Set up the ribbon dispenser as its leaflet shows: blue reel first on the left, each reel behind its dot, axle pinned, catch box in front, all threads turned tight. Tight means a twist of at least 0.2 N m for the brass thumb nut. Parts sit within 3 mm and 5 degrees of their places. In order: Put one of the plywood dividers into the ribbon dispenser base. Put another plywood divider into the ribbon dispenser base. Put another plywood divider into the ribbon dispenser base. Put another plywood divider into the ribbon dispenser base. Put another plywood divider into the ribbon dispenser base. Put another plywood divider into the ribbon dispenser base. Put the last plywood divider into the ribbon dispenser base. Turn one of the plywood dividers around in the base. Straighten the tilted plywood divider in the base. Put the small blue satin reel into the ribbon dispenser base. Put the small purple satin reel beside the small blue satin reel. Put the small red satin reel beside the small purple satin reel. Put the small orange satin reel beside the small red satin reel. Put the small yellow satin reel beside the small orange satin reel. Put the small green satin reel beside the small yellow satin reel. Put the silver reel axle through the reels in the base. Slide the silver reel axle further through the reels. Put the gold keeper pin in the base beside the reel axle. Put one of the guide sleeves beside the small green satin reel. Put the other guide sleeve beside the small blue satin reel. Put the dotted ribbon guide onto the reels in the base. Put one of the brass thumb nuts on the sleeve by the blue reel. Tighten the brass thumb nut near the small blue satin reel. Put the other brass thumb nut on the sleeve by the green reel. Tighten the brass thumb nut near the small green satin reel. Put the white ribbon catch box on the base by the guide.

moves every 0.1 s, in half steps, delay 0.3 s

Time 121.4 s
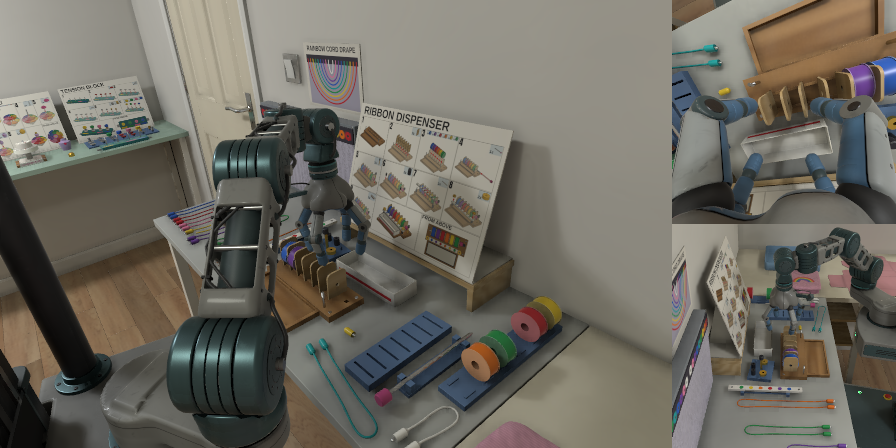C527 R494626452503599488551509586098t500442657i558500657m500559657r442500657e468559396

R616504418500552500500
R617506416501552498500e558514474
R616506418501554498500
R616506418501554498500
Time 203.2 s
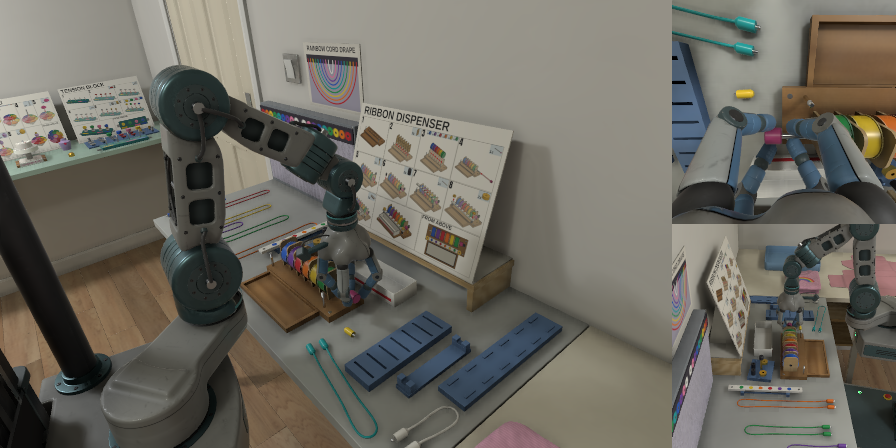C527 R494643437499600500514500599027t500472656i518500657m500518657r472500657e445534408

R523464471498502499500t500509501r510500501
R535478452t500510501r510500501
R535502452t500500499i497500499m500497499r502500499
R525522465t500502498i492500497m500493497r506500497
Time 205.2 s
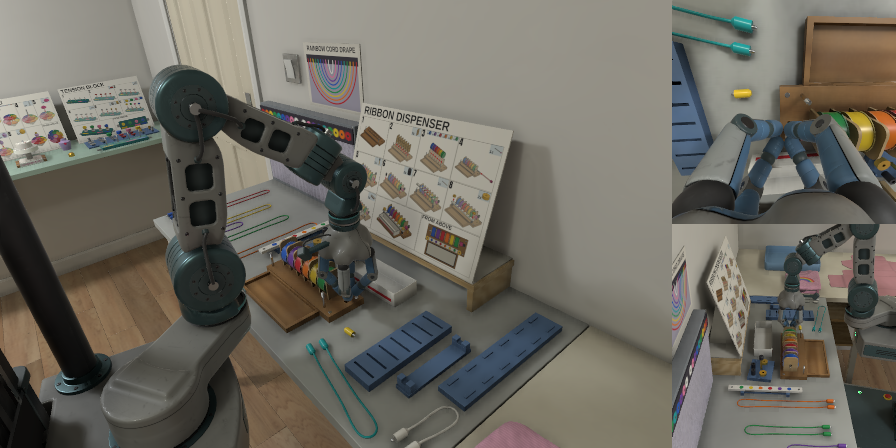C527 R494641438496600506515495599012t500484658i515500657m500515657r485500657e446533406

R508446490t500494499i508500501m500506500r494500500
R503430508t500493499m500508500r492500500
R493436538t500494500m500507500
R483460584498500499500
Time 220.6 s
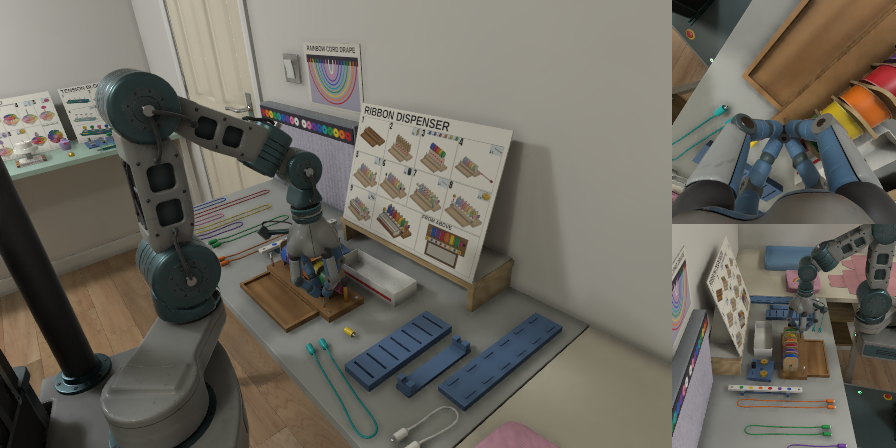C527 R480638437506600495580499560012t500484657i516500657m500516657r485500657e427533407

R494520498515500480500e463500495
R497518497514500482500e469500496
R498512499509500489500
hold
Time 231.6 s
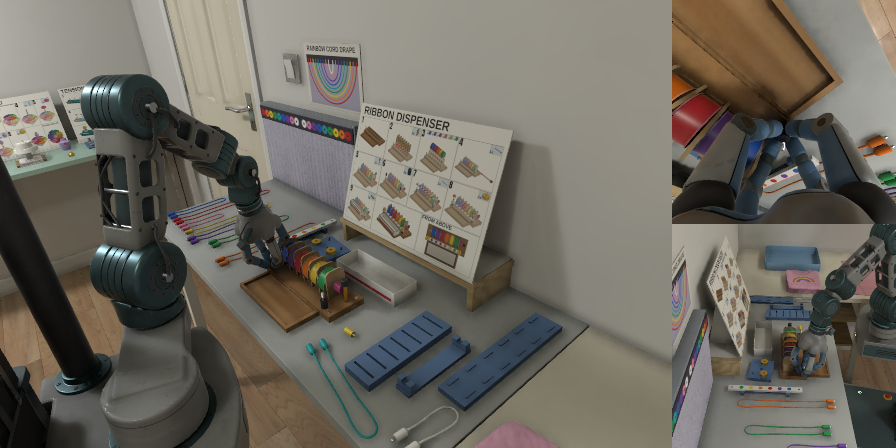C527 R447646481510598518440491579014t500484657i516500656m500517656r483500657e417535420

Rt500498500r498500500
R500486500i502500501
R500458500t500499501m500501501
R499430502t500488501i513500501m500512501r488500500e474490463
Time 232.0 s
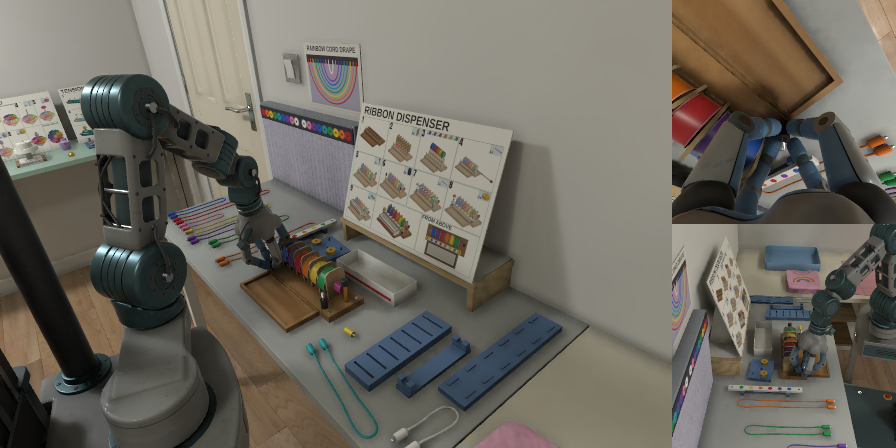C527 R447646481510598518440491579018t500481657i518500656m500519657r481500657e417535420

R500412506
R498432536496484500500t500490500
R498478584488458502500m500505500
R507524618481438503500
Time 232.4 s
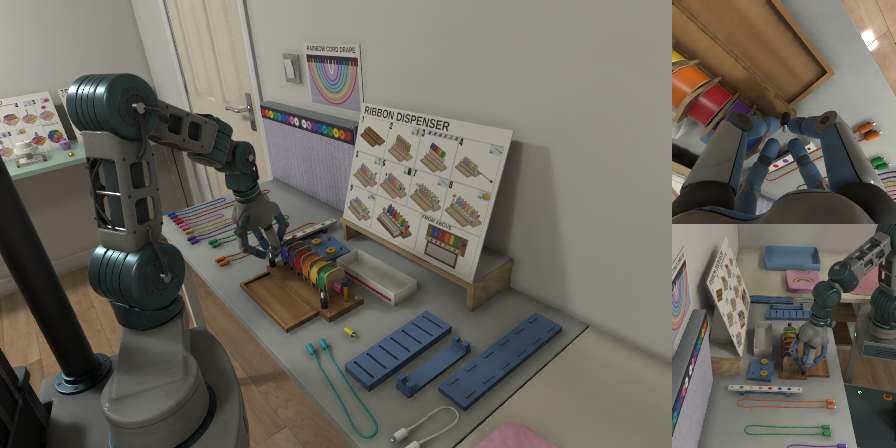C527 R446633482510598518440491579035t500473658i527500657m500526657r473500658e413533413

R526546625480430502500i501500500
R547548611482434501500
R563544589486442503500
R562534565490454502500
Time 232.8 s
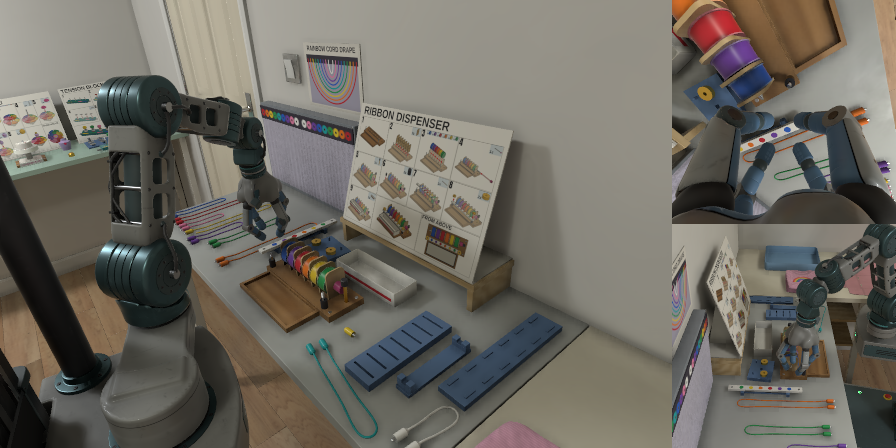C527 R448634502503600509414498552043t500469658i531500658m500531658r469500657e424540433

R549524544493466501500
R531514526497480501500
R512508512500492500500
hold
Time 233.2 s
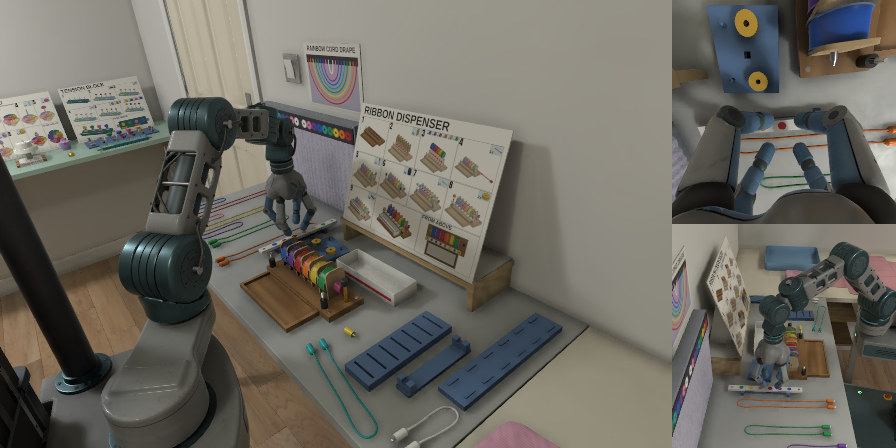C527 R460641516500600500402500520043t500469658i531500658m500531658r469500657e437554451

hold
hold
hold
R500512500
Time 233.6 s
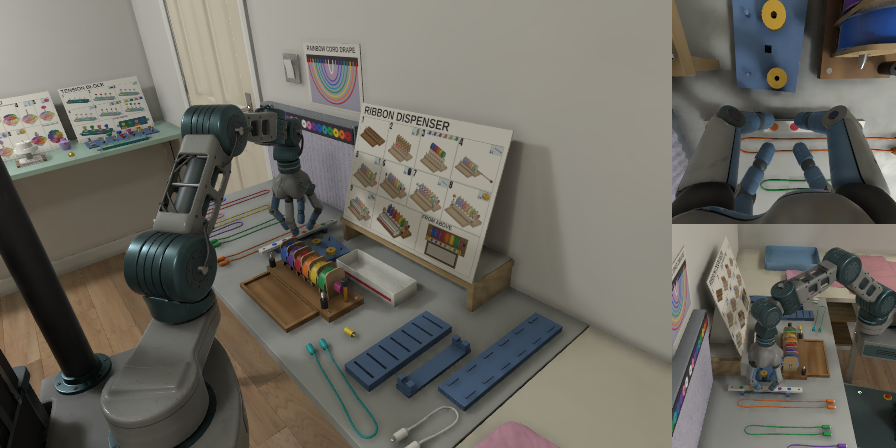C527 R461642518500600500401500516043t500469658i531500658m500531658r469500657e439556453

R500526500
R500532500
R501528498
R499516497
hold
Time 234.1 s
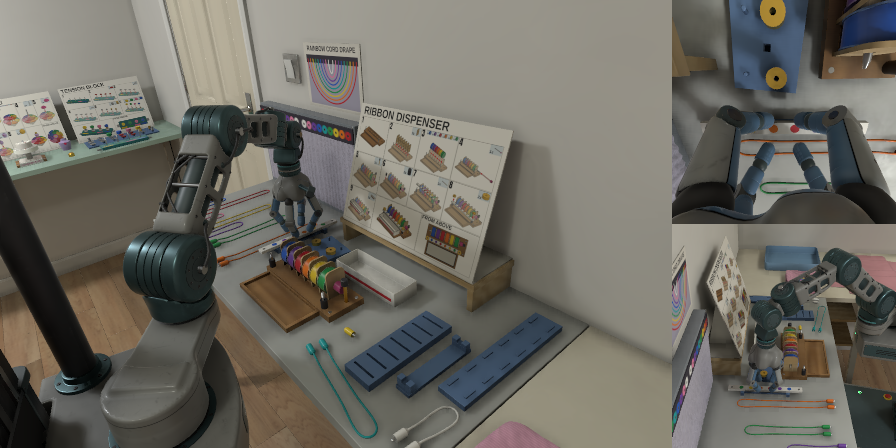C527 R461646518500600500401500516043t500469658i531500658m500531658r469500657e439557454

hold
Rt500506500i494500500m500494500r506500500
Rt500503499i498500499m500498499r502500499
Rt500504499i493500498m500493498r507500498
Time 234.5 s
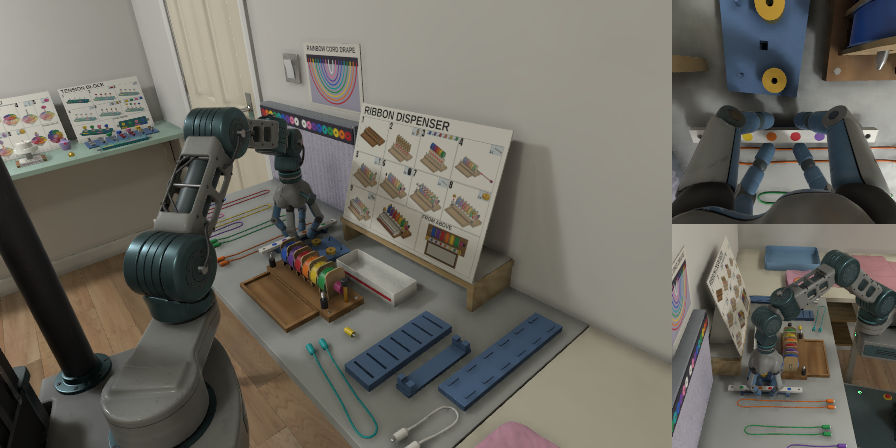C527 R461649518500600500401500516043t500469658i531500658m500531658r469500657e439557454

Rt500505500i495500500m500495500r505500500
Rt500503501i496500501m500497501r503500501
Rt500499501i501500501m500502501r498500501
Rt500501498i497500498m500497498r503500498
Rt500503497i494500496m500493496r507500496
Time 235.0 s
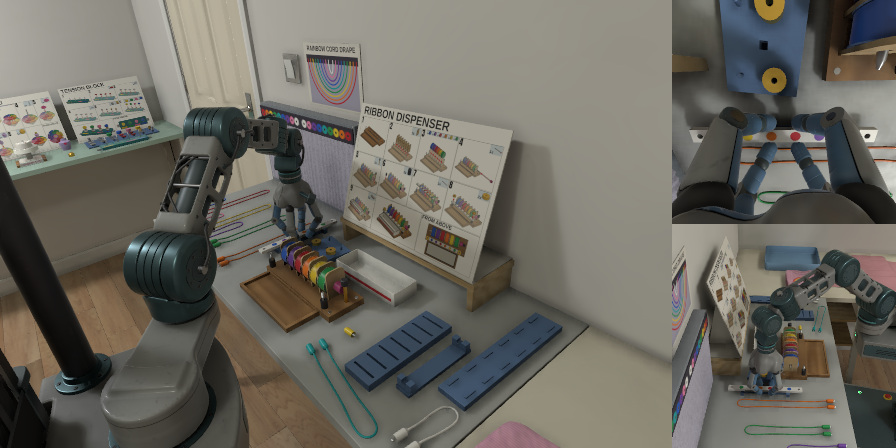C527 R461649518500600500401500516033t500474657i526500657m500526657r474500657e439557454

Rt500504498r507500497
Rt500505499i493500498m500493498r507500498
Rt500504499
hold
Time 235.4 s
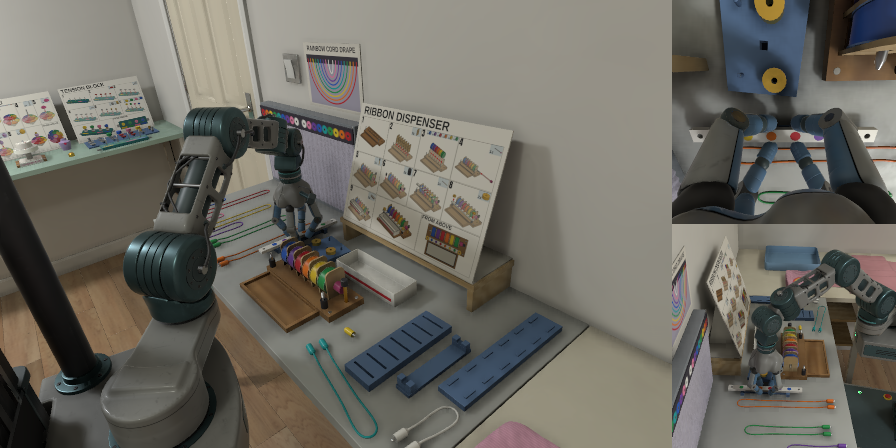C527 R461649518500600500401500516031t500474656i525500656m500525656r475500656e439557454

hold
R500486500
R500470500
R500450500e491488490
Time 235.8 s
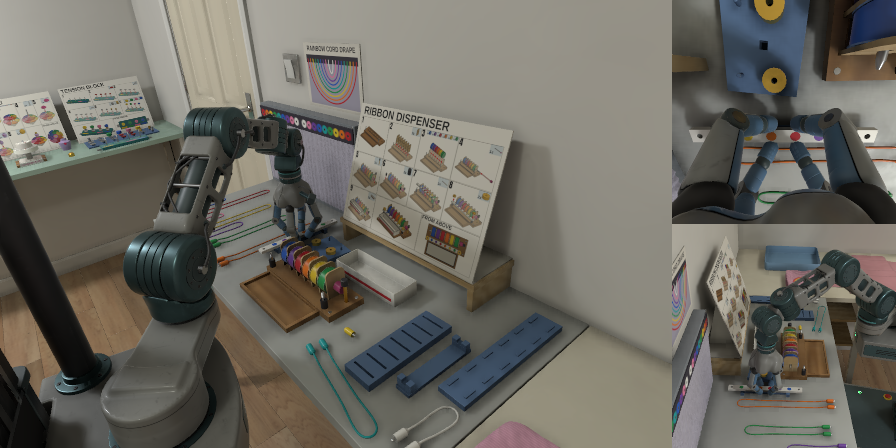C527 R461649518500600500401500516031t500475657i525500657m500525657r475500657e439557454

R501436498e490486487
R499422487500504500500
R497418471500512500500
R494438448500534500500
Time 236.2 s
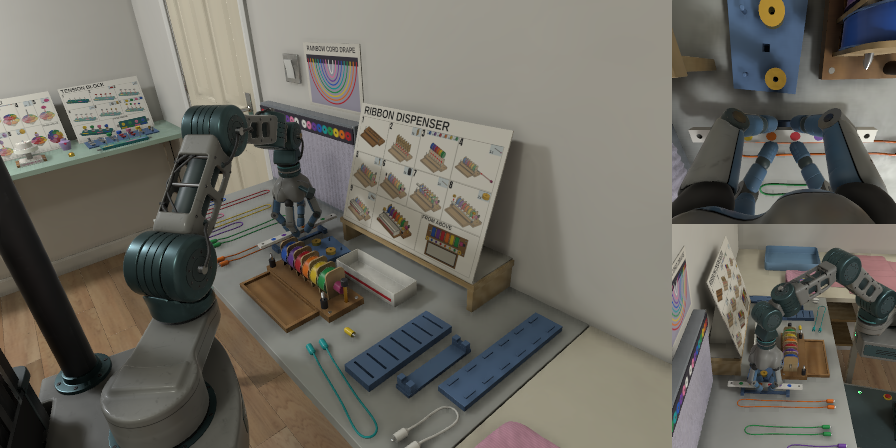C527 R461641518500600500401500516031t500475657i525500657m500525657r475500657e438555452

R489470426498554499500
R489492411497564501500
R489498402499566502500
R488500400499566502500
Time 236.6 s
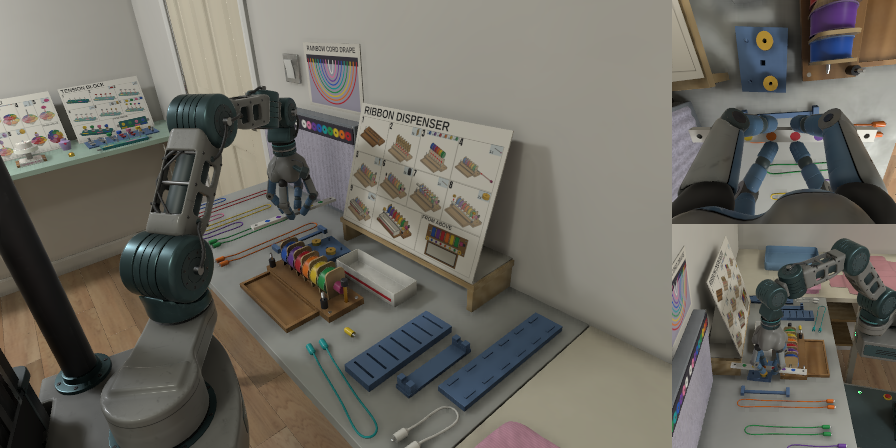C527 R460627510500600501405500533031t500475657i525500657m500525657r475500657e434545442

R486502399497566501500
R488502400497566501500e454476433
R488502400498568499500
R486500399498566499500
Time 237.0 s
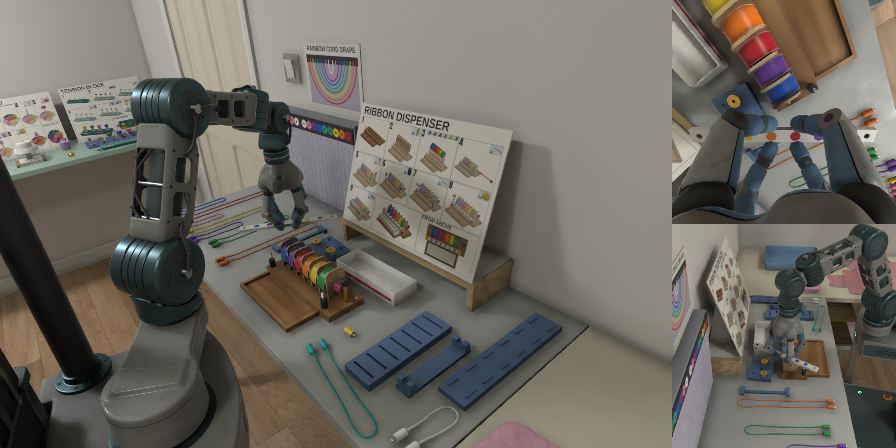C527 R458627490500600501431499573031t500475657i525500657m500525657r475500657e427537426

R487502401497566501500
R490508405499566502500
R490516414499562502500
R493544434497546501500
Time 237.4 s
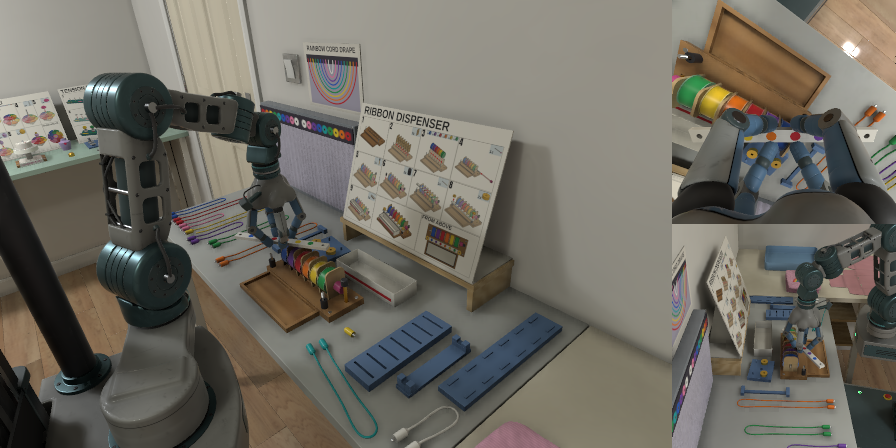C527 R455627469500600501473499596031t500475657i525500657m500525657r475500657e416533411

R496572457497526501500
R498580478498510499500
R499572491
R498554499
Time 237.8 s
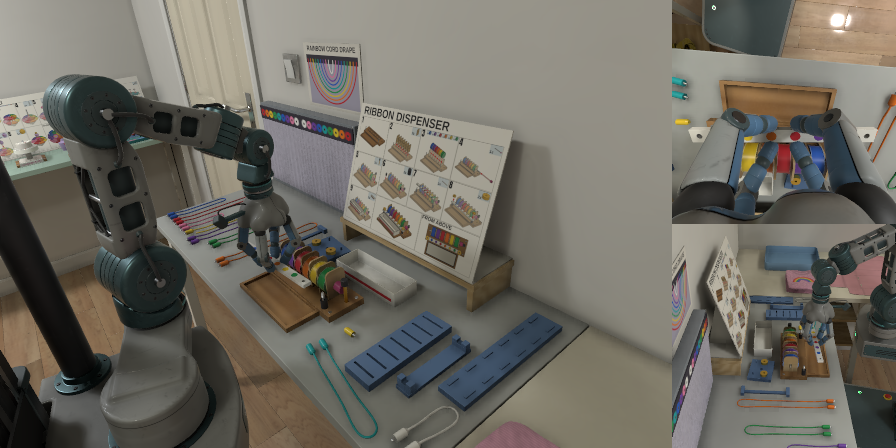C527 R453634453500600501512499599031t500475657i525500657m500525657r475500657e412533406

R500538500500500500500
R501518498e505506515
R500506500
hold
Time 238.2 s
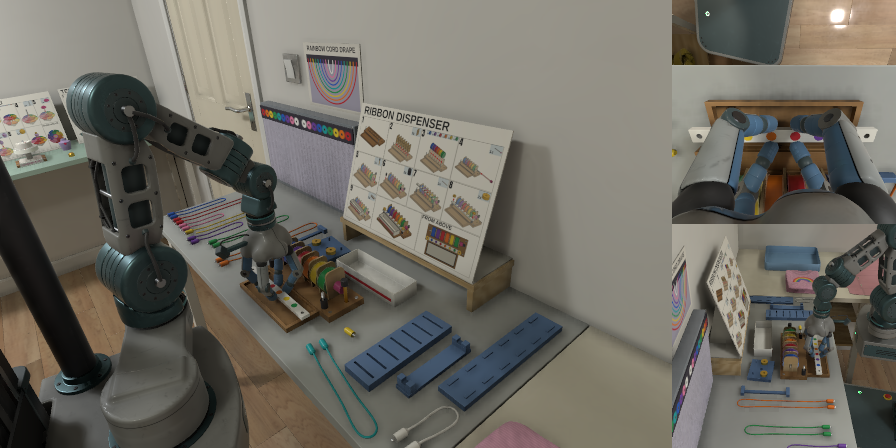C527 R453648451500600500514500599031t500475657i525500657m500525657r475500657e418533412

hold
Rt500502500i495501498m500495498r505501498
Rt500501500i498500499m500498499r502500499
Rt500499500i501500500m500501500r499500500
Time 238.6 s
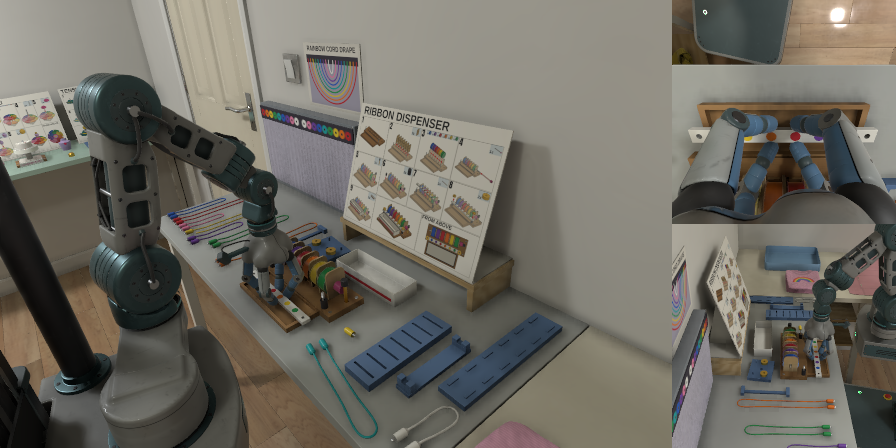C527 R453649451500600500514500599030t500475657i525500657m500525657r476500657e417534413

Rt500497500i503500500m500503500r497500500
Rt500496500i504500500m500504500r496500500
Rm500504500
hold
Rt500499500i502500500m500502500r498500500
R501498498t500498500i502500500m500502500r498500500
R501484498
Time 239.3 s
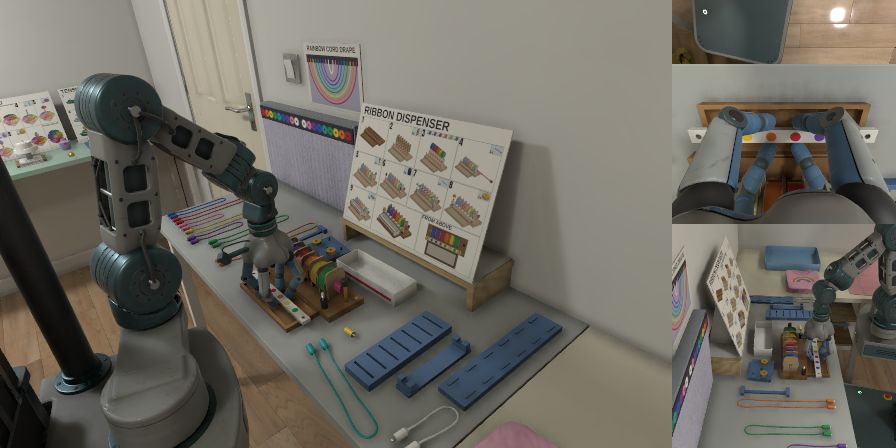C527 R453650451500600500514500599040t500471657i529500657m500529657r471500657e418534413

R499470497500496500500t500494500i506500500m500506500r493500500
R497466492500472496500t500486500i514500500m500514500r485500500
R494474484501446492500e458496470
R492486477503424488500i510500500e449500470
R489496474504414486500r496500500e449500472
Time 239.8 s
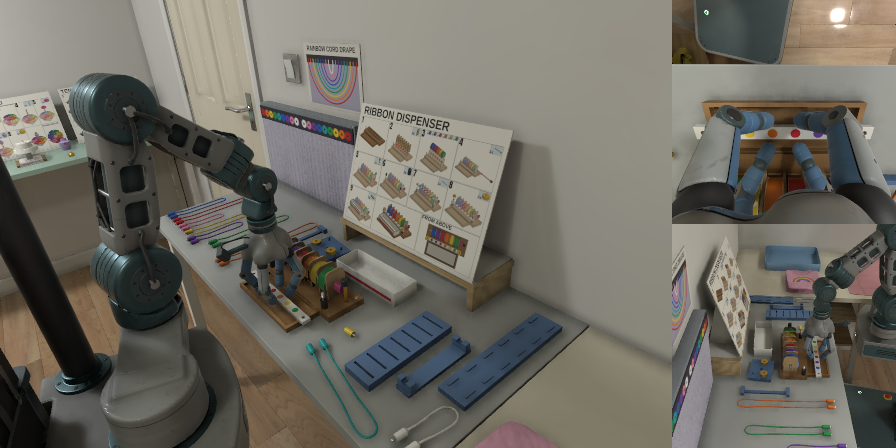C527 R453645451501600501511499599047t500467657i533500657m500533657r467500657e414533409

R490500476501424487500e458500476
R494500482500442489500
R498500490500468494500
R499500497499488497500
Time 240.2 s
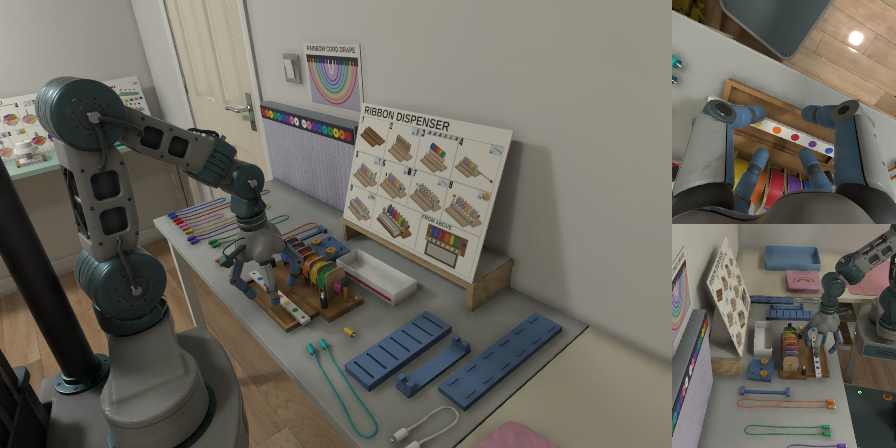C527 R451643446507600505458498591070t500455657i545500657m500544657r455500657e405533403

R500500500
hold
hold
R500514500
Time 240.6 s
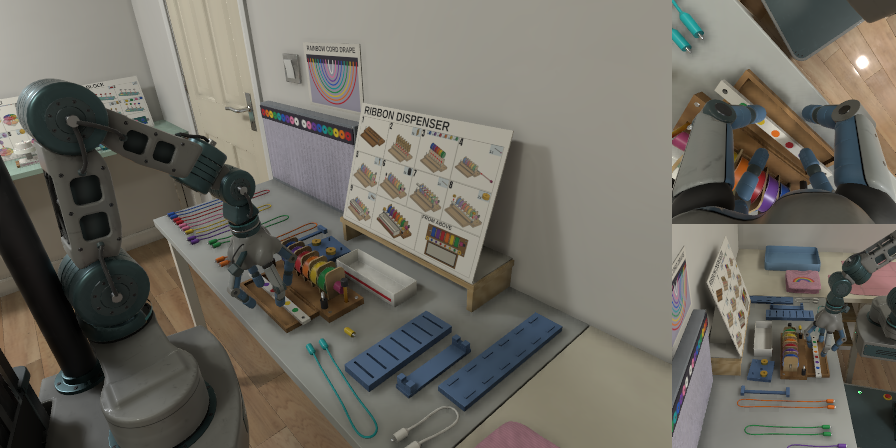C527 R451643444510599507440500580070t500455657i545500657m500545657r455500657e403533402

R500526500
R500532500500498500500
R501528498
R499516497
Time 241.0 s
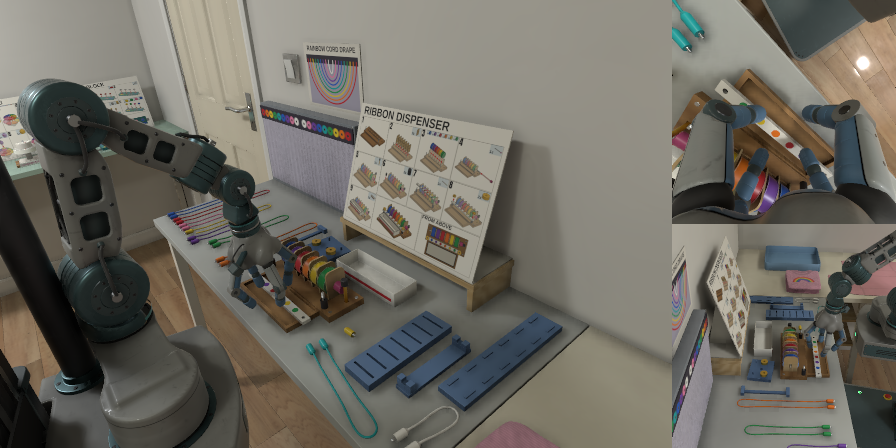C527 R451645444510599507440500580070t500455657i545500657m500545657r455500657e404533403

hold
R500500500
Rt500505500i494500500m500495500r505500500
Rt500511500i488500500m500489500r511500500
